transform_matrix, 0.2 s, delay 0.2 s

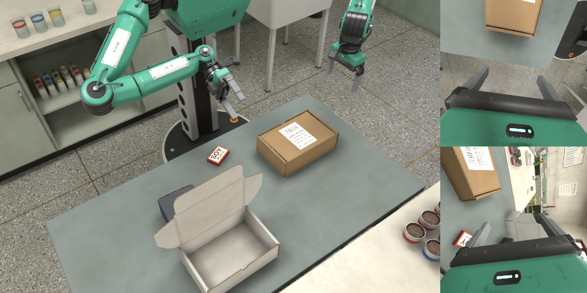R 525 -179 207, 93 1 -37, 37 -1 93, 110. L 620 191 206, 0 -1 -100, -100 1 0, 110. Base. Camera 1301 -702 1048, -58 34 -74, 54 84 -5
right matrix: -0.005 0.374 0.927 0.525 1.000 -0.009 0.009 -0.179 0.011 0.927 -0.374 0.207; gripper: 0.110
left matrix: -0.010 -1.000 0.002 0.620 -1.000 0.010 -0.009 0.191 0.009 -0.002 -1.000 0.206; gripper: 0.110
base: 0.000 0.000 0.000

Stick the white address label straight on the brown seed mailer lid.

done
